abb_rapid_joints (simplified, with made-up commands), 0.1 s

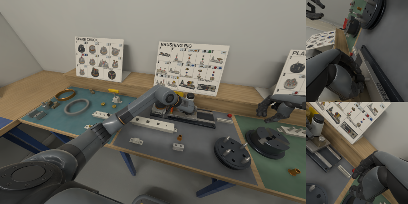R joints 101 118 -96 135 88 -52 32, 498 -340 1086, 0 0 -100, 99 17 0, 16, tips 17 31 123, 25 63 124, 6 63 125, -13 40 67. L joints 40 26 -31 91 -121 60 121, 585 -60 945, 52 -8 -85, 2 100 -9, 22, tips 17 -34 122, 26 -71 125, 6 -72 125, -13 -42 57. Torso joints 638. Base. Head 15 42. Camera 131 21 1400, 72 19 -67, 26 -97 0
T_ROB_R: MoveAbsJ [100.9,117.9,-95.9,134.9,87.6,-52.4,31.7], v10, fine, tool0;
T_ROB_R: g_MoveTo 15.6;
T_ROB_R: Set_thumb [16.6,31.0,123.4];
T_ROB_R: Set_index [25.0,63.1,124.2];
T_ROB_R: Set_middle [5.6,63.1,124.5];
T_ROB_R: Set_ring [-13.1,40.1,66.5];
T_ROB_L: MoveAbsJ [40.4,26.0,-31.1,91.2,-121.0,60.1,120.8], v10, fine, tool0;
T_ROB_L: g_MoveTo 21.5;
T_ROB_L: Set_thumb [17.3,-33.8,121.6];
T_ROB_L: Set_index [25.7,-71.2,125.0];
T_ROB_L: Set_middle [5.6,-72.5,125.3];
T_ROB_L: Set_ring [-13.5,-42.2,57.1];
Set_torso [638.0];
Set_base [0.0,0.0,0.0];
Set_head [15.0,42.0];

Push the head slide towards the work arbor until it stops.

T_ROB_R: MoveAbsJ [100.8,118.1,-95.9,134.9,87.7,-52.4,31.4], v20, fine, tool0;
T_ROB_R: g_MoveTo 16.1;
T_ROB_R: Set_thumb [16.7,30.2,123.9];
T_ROB_R: Set_index [25.4,63.1,124.2];
T_ROB_R: Set_middle [5.6,63.2,124.5];
T_ROB_R: Set_ring [-13.1,40.0,67.0];
T_ROB_L: MoveAbsJ [40.7,26.8,-30.7,94.4,-121.4,62.0,123.4], v150, fine, tool0;
T_ROB_L: g_MoveTo 42.1;
T_ROB_L: Set_thumb [17.3,-19.8,123.6];
T_ROB_L: Set_index [26.7,-78.9,124.3];
T_ROB_L: Set_middle [5.6,-79.0,124.0];
T_ROB_L: Set_ring [-13.5,-40.2,63.1];
